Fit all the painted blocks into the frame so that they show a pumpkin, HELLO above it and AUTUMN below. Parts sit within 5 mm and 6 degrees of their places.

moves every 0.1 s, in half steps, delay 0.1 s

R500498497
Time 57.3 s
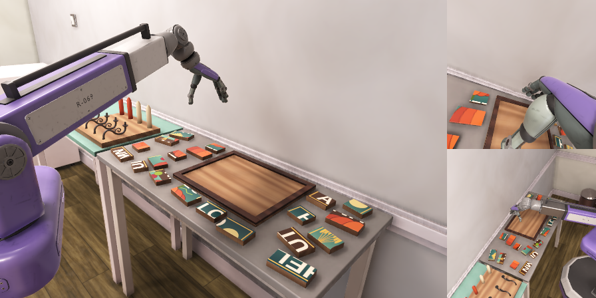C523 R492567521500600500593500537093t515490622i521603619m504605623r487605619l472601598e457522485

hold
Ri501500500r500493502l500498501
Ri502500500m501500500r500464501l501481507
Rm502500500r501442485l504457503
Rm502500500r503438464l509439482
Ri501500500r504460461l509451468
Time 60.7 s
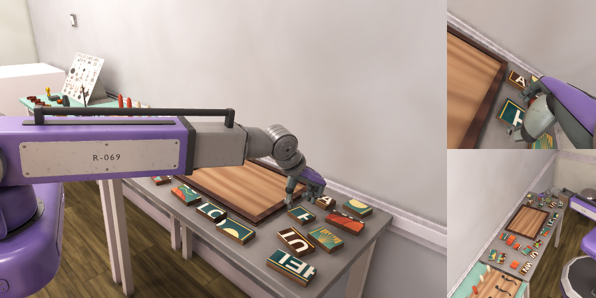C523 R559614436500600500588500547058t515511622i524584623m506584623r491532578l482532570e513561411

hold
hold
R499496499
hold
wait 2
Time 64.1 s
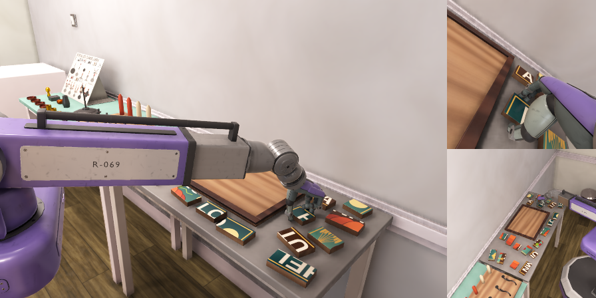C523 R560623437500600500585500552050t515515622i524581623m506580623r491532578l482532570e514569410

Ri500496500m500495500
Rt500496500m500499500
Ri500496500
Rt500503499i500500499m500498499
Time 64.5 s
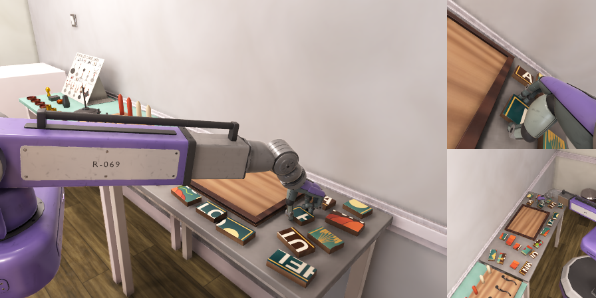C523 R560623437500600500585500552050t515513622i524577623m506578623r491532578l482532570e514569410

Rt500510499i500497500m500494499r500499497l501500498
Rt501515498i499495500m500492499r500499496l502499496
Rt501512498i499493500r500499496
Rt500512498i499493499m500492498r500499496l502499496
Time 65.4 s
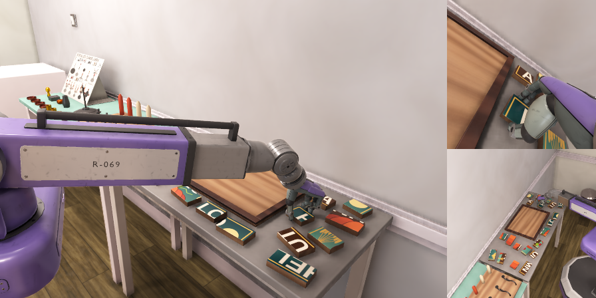C523 R560623437500600500585500552046t515515622i523576623m507576623r492530571l483530562e514569410

R500482497r500499496
R497466500
R493452510r500500496l500501499
R487442524
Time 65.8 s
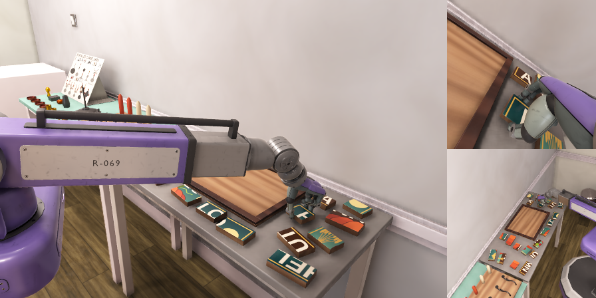C523 R560619437500600500585500552046t515515622i523576623m507576623r492528568l484530559e514564411

R478446549499496501500
R467452573500494500500r500500497l500501499
R457468594500494500500
R449480606500492500500
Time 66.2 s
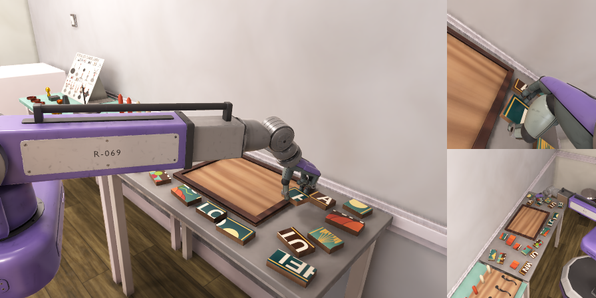C523 R555609447500600500584500554046t515515622i523576623m507576623r492529565l483531557e510557421

R446490612501492501500
R446494612501492501500
R446496612503492500500
R446498615501490499500
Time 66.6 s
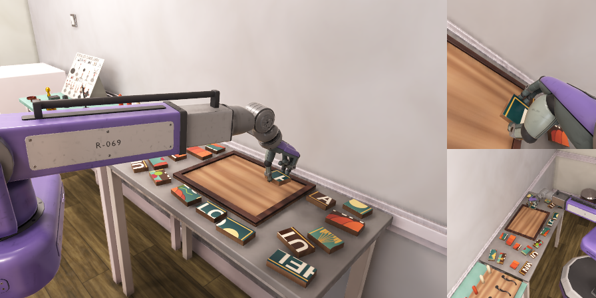C523 R545608469500600499581501558046t515515622i523576623m507576623r492528564l483531556e503556438

R446498615501490499500
R446498615501492501500
R446498612501492501500
R446498612501492501500
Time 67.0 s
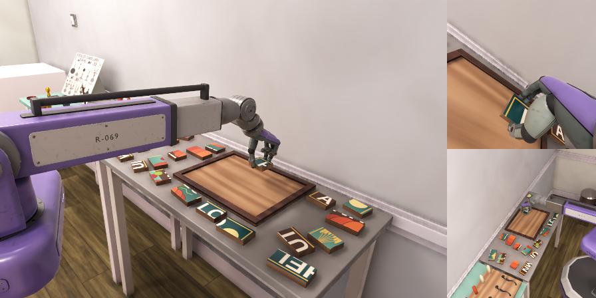C523 R535608491500600499578500563046t515515622i523576623m507576623r492528564l483531556e496556457

R446504612503492500500
R446512612503492500500
R451522602501492499500
R457526588500492500500
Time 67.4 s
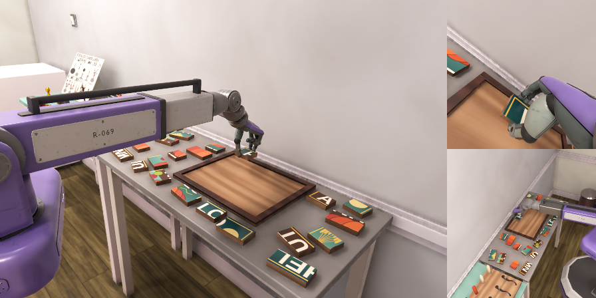C523 R524610513500600500574500567046t515515622i523576623m507576623r492528564l483531556e489558475

R470524562
R482518539501496501500
R490508518
hold
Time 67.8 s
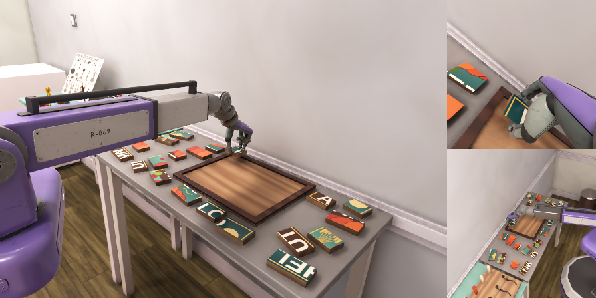C523 R519614525500600499572500569046t515515622i523576623m507576623r492528564l483531556e487562483

R499498499
hold
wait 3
R502496496
hold
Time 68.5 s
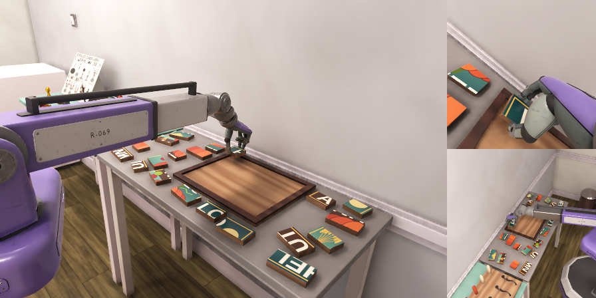C523 R519615526500600500572500569046t515515622i523576623m507576623r492528564l483531556e487562483

hold
hold
R496506498504500496500
R494514497507500493500
R494526497509500492500
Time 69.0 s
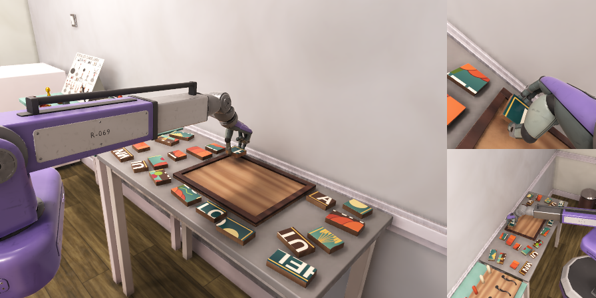C523 R519615526501600501572498569046t515515622i523576623m507576623r492528564l483531556e485564482

R497528497507500493500
R499520501506500494500
R497508506t500510498i500496500m499495499
R498500507t500503500i500499500m500498500
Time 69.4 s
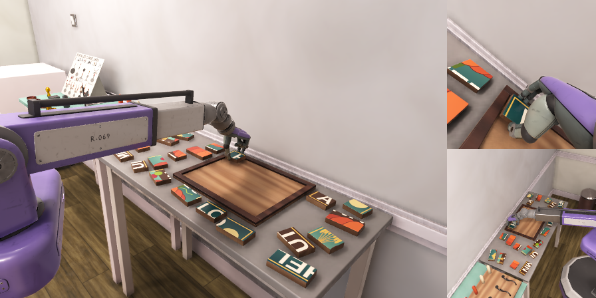C523 R518620526505600506572492569046t515515622i523576623m507576623r492528564l483531556e484569481

R500498506t500499500i500501500m500501500r500500501
Rr500500501
Ri500501500m500501500r500500499
Rt500499500i500501500m500501500r500500499
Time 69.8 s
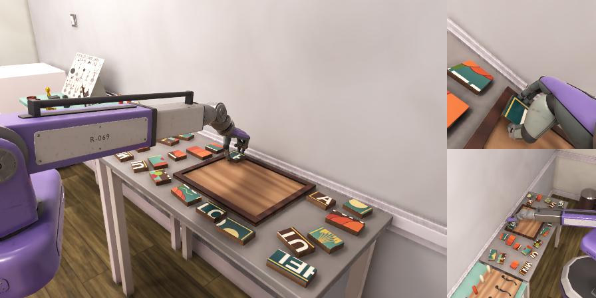C523 R518620527506600506572492569049t515513622i523577623m506577623r492528565l483531556e484569482

R499498499t500497500i500504500m500504500r499500500
R497496497t500496500i500504500m500504500r500500501
R494494494t500498500i500504500m500505500r500500503l500500503
Rt500501500l499500505
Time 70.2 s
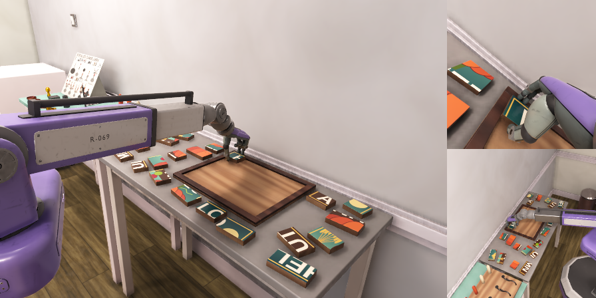C523 R518620527506600506572492569056t515510622i524581623m506581623r492528565l483531556e483569481

Ri500502500r499502506l500500506
Rr499502506l500500509
Rr500501505l500500505
Rr500501503
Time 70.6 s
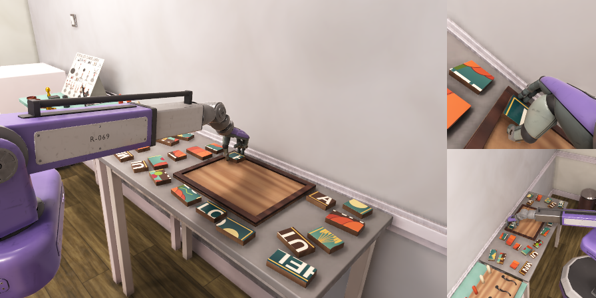C523 R518620527506600506572492569057t515511622i524583623m506583623r491530572l482531564e483569481

R500496497r500501503l500501502
R500486497l500501502e499488501
R499472499r500501503l500501502e496476501
R499456499r500500502l500501504e499460501
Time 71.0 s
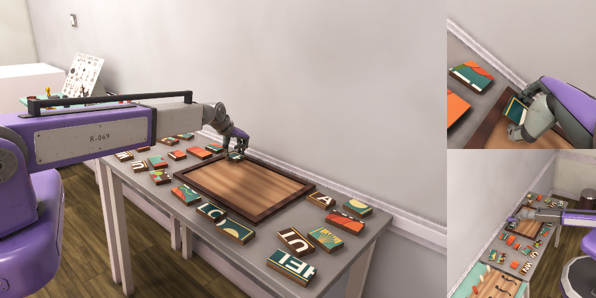C523 R518619526506600506572492569057t515511622i524583623m506583623r491531576l482532567e483566481

R499448499e499452501
R500442497e499446501
R500444497e499448501
R500450497e499454501
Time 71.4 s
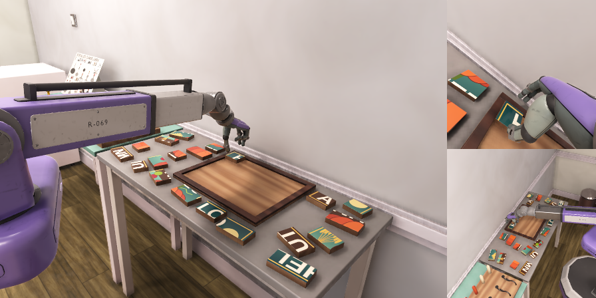C523 R518609526506600506572492569057t515511622i524583623m506583623r492531578l482533570e483556481

R499460499e499462501
R499456499e499458501
R499452499e499454501
R500446497e499450501
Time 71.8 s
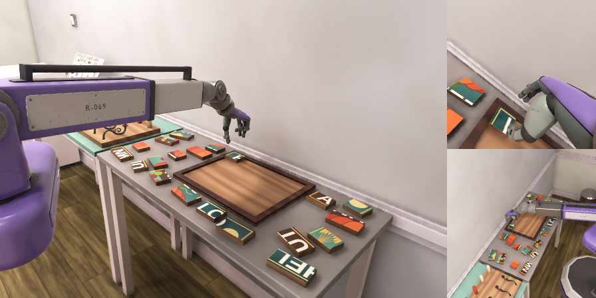C523 R518600527506600506572492569057t515511622i524583623m506583623r492531578l482533570e483548481

R500456497e499458501
R500456497e499458501
R500452497e499454501
R499446499e499450501
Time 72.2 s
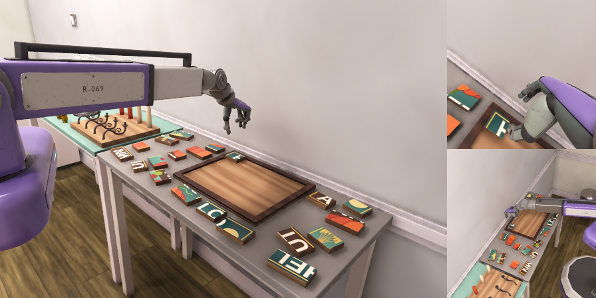C523 R518593526506600506572492569057t515511622i524583623m506583623r492531578l482533570e483541481

R499452499e499454501
R499458499e499460501
R500468497e501468501
R500480497
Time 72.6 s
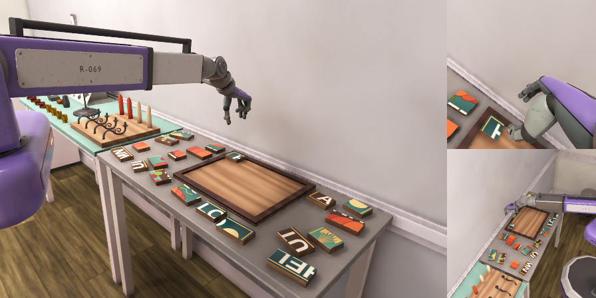C523 R518583527506600506572492569057t515511622i524583623m506583623r492531578l482533570e483531481

hold
hold
R502498484500508500500t500499500i500501500m500501500
R505502468500520500500
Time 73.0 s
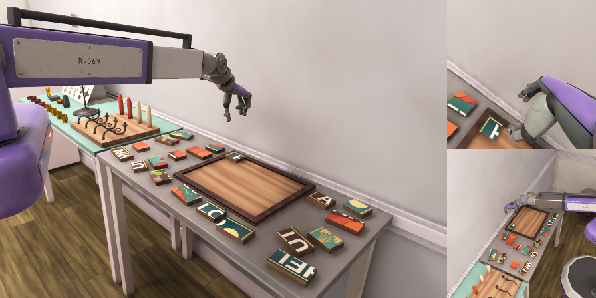C523 R518582526506600506572492569057t515511622i524583623m506583623r492531578l482533570e483530481

R510508435500540500500
R516514407499558501500
R521520380499574501500
R524522363499586501500
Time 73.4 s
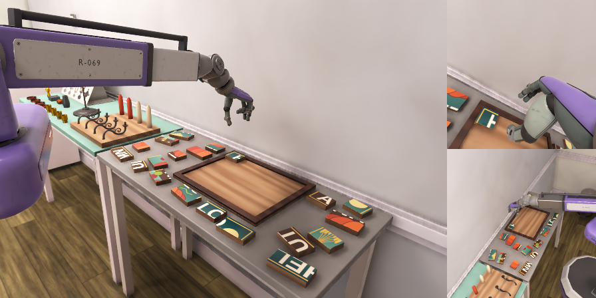C523 R520584513506600504589493546058t515511622i524584623m506584623r492531578l482533570e479532474

R526524353499590501500
R527524352499592501500
R527524352499592501500
R527524352497594503500
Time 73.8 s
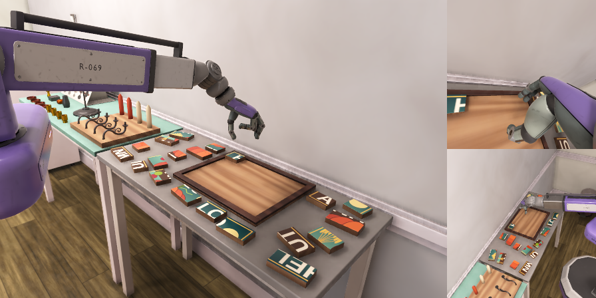C523 R525589486506600501599494489058t515511622i524584623m506584623r492531578l482533570e479536464

R529524351497594503500
R527526352499594501500
R526526351500594503500
R527526352500592503500
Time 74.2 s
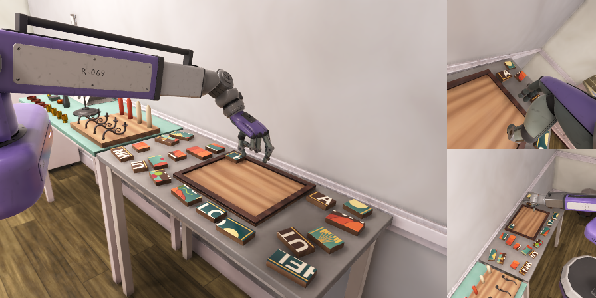C523 R530594458504600498575496433058t515511622i524584623m506584623r492531578l482533570e490540455

R529526351500592503500
R529526351500594503500
R526524353501592501500
R526526351501592501500
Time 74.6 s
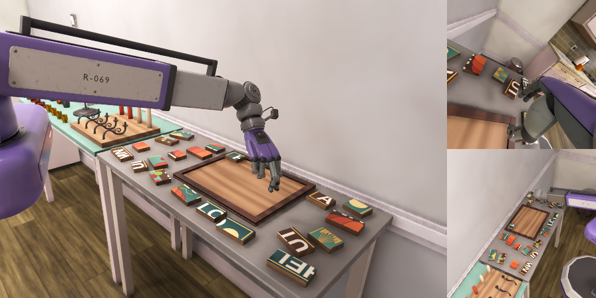C523 R536599430501600499523498403058t515511622i524584623m506584623r492531578l482533570e507544440

R526532351501592501500
R526540353501592501500
R524548363501584501500
R521550380500574500500
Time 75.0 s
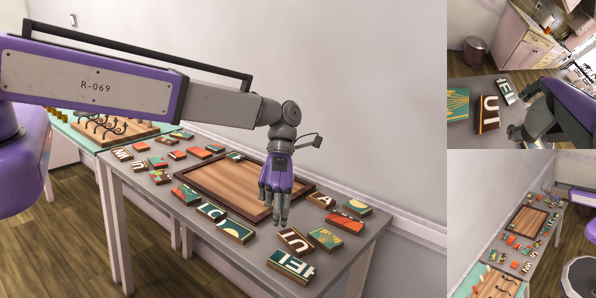C523 R541606402501600500463500407058t515511622i524584623m506584623r492531578l482533570e527550417

R515542414500554500500
R508530445500534500500
R505516473500516500500
hold
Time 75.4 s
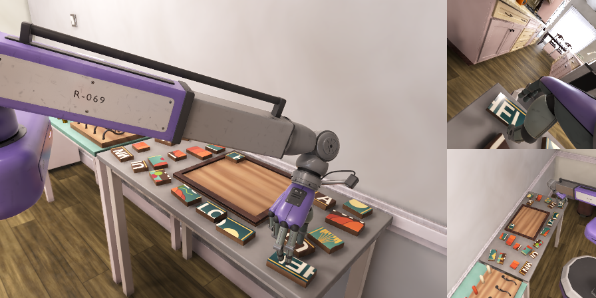C523 R543614387500600500435500424058t515511622i524584623m506584623r492531578l482533570e536556404

hold
R499498499
hold
R500504500
R503516500
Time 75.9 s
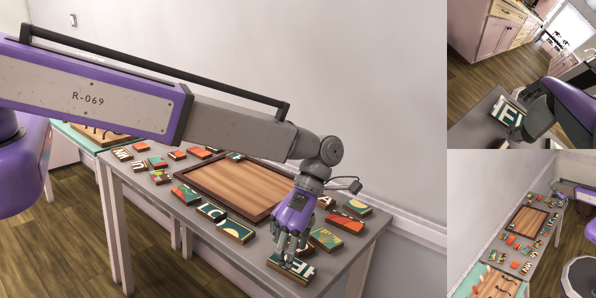C523 R544615386500600500434500425058t515511622i524584623m506584623r492531578l482533570e536557404

R503528500
R501534499
R500530500t500505500i500495500m500496500
R500522500t500506500i500494500m500495500
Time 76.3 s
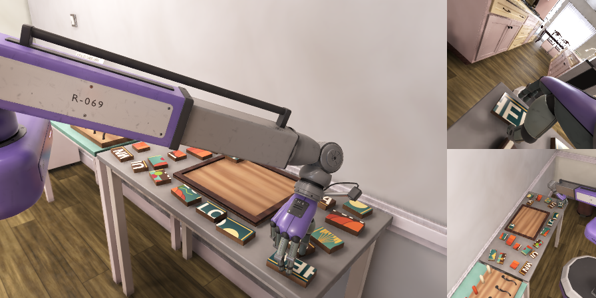C523 R544620387500600500434500425058t515511622i524584623m506584623r492531578l482533570e537562404

R500512500i500494500m500495500
R499504499i500494500m500495500
Rt500497500i500499500m500495500
Rt500500499i500499500m500499499
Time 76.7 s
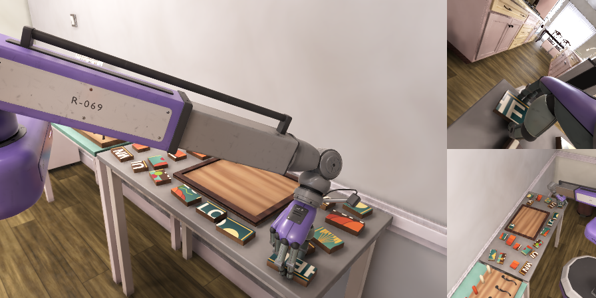C523 R544622387500600500434500425048t515515622i524578623m506578623r492531578l482533570e537563404

Rt501507499i500498500m500498499r500500497l501499499
Rt501513498i500495500m500497499r500499496l501499496
Rr500499496l502499496
Rt501512498i499492499m500494499r500499496l502499496
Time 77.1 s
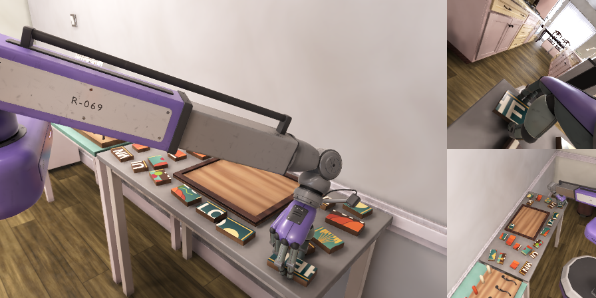C523 R544623387500600500434500425047t515516622i524577623m506578622r492531576l482532568e537564404

Rm500493499r500499496l502500496
Rr500499496l501499496
Rr500499496l501499496
Rr500499496l500499496
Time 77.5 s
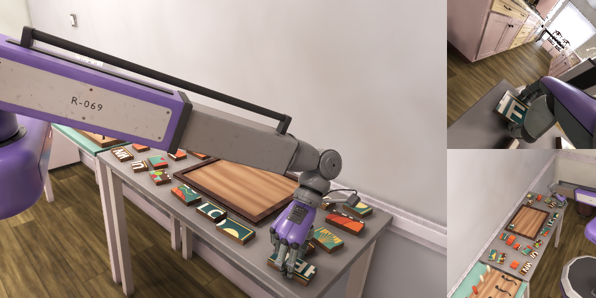C523 R544623387500600500434500425046t515515622i524576623m507577623r492529572l484531562e537564404

hold
Rt500513498r500499496l500500498
R500500500r500499496l500501498
hold
hold
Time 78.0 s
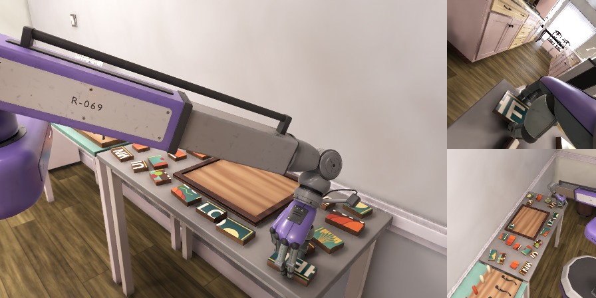C523 R544623387500600500434500425046t515515622i524576623m507577623r492528566l483531557e537564404

Rt501513498r500501497
hold
R499498499
R499484499
R499468501
R497452508500494500500
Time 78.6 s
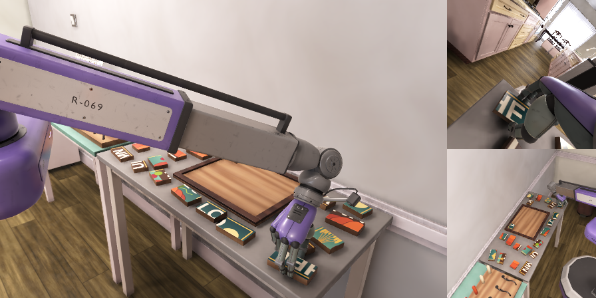C523 R544620387500600500434500425046t515515622i524576623m507577623r492529564l483531557e537561404

R497444520500486500500
R495444541500470500500
R492454561500456500500
R490468582500442500500
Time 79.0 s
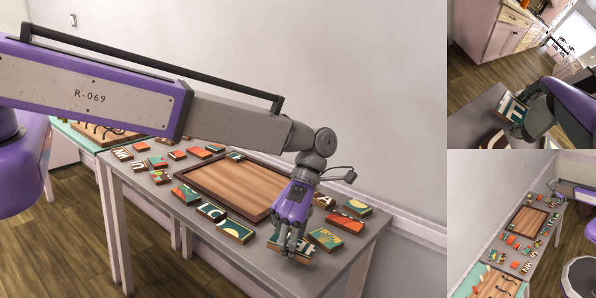C523 R544610394500600500449500414046t515515622i524576623m507577623r492529564l483531557e531553412

R489480593500436500500
R489492599500432500500
R489496599500432500500
R489500596500430500500
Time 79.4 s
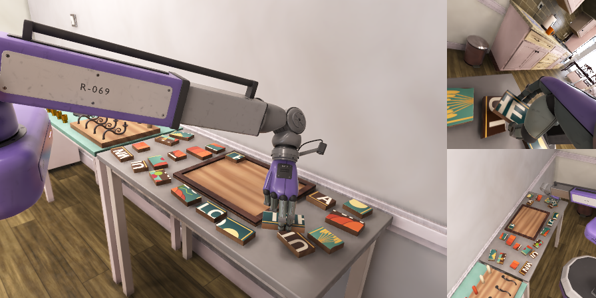C523 R542608413500600499490499400046t515515622i524576623m507577623r492529564l483531557e519551430

R491500597501430499500
R489498596503432500500
R488498597503432500500
R488498597501432499500
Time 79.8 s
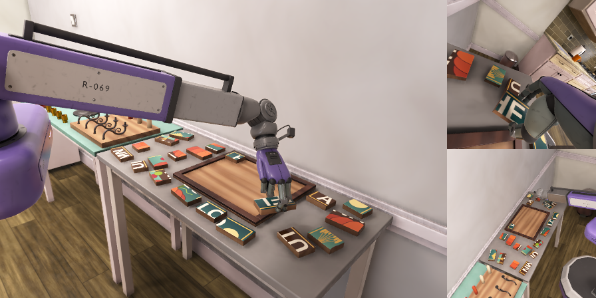C523 R540608432500600499536500407046t515515622i524576623m507577623r492529564l483531557e507550443

R489498599501430499500
R491498597501432499500
R491498597503432500500
R491498595503432500500
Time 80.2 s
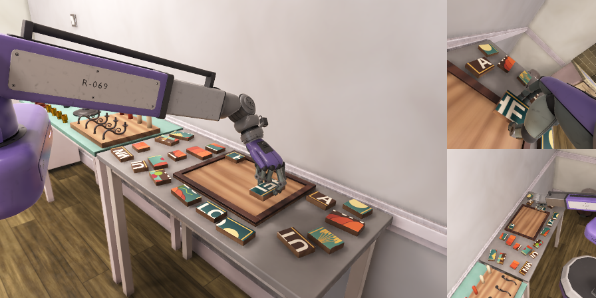C523 R538608449500600499570499429046t515515622i524576623m507577623r492529564l483531557e498550450

R489498596503430500500
R489498596503430500500
R491498597503430500500
R494496597503430500500
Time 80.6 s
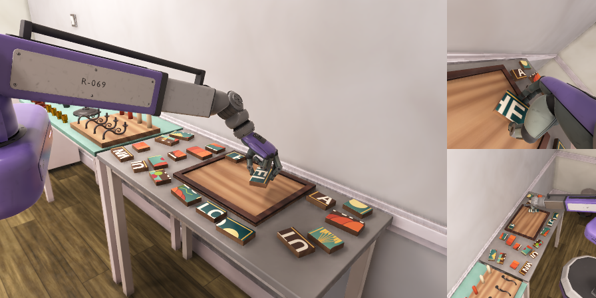C523 R536608470500600499596500474046t515515622i524576623m507577623r492529564l483531557e491550457

R492496596503430500500
R492496596503430500500
R492498596503432500500
R492504599503432500500
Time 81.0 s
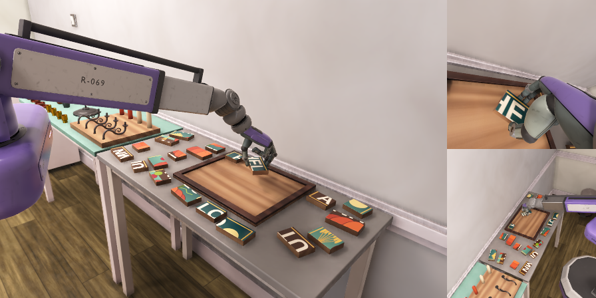C523 R534608487500600499599500514046t515515622i524576623m507577623r492529564l483531557e490550461

R492510596503432500500
R492520588503436500500
R494524575503444500500
R496524554503460503500t502513498i500494500m499494499
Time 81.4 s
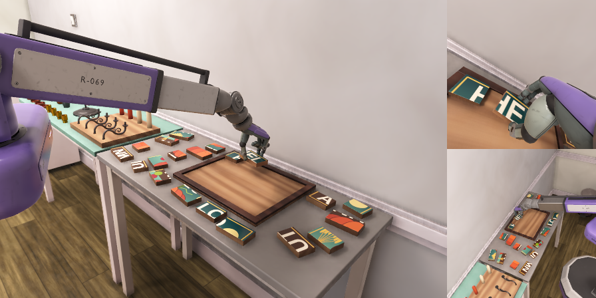C523 R532612507501600499581500558046t515515622i524576623m507577623r492529564l483531557e495554470

R499516534503476503500
R501508516504488502500
R501502504503496500500
hold
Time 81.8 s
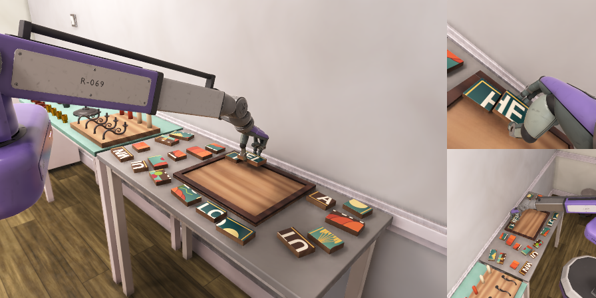C523 R532614512500600500574500568046t516515622i524577623m506577623r492529564l483531557e498556473

hold
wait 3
R499496496
hold
hold
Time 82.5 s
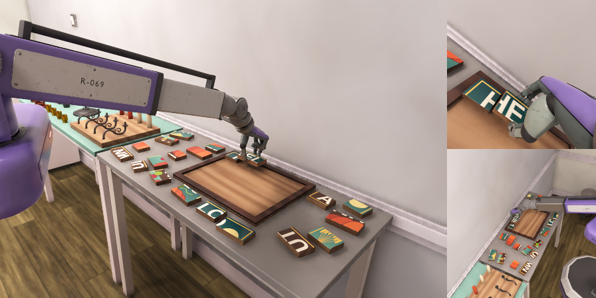C523 R532614512500600500574500567046t516515622i524577623m506577623r492529564l483531557e498556472

hold
R497506497502498496500
R496516498503498492500
R496526496503498492500
R497528497504500493500t500512498i499493499
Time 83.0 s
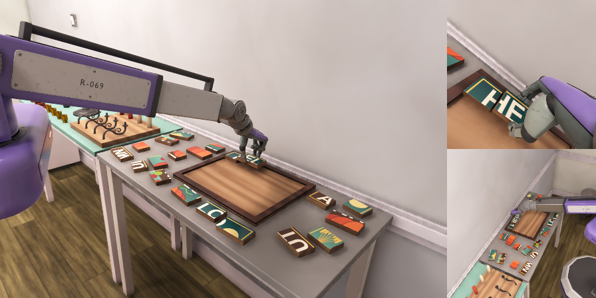C523 R532617512504600501573496568046t516515622i524577623m506577623r492529564l483531557e496560471

R500520500
R500510506503500497500t500509498i500495499m500496499
R498500507t500503500i500499500m500499500
R498498504t501500500i500501500m500501500r500500499
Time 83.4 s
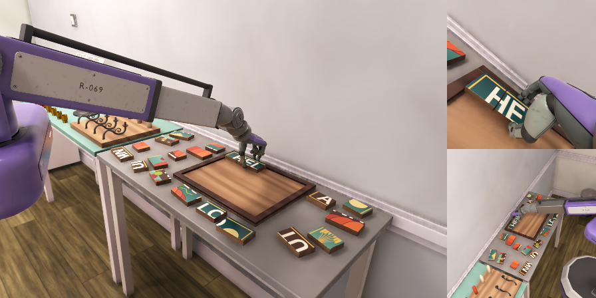C523 R532620513506600503573494568047t515515622i524577623m506577623r492529564l483531557e495563472

Rt501499500r500500501
Rt501499500i500501500m500501500r499500500
Ri500501500m500501500r500500499
Rt500497500i500503500m500504500r500500499
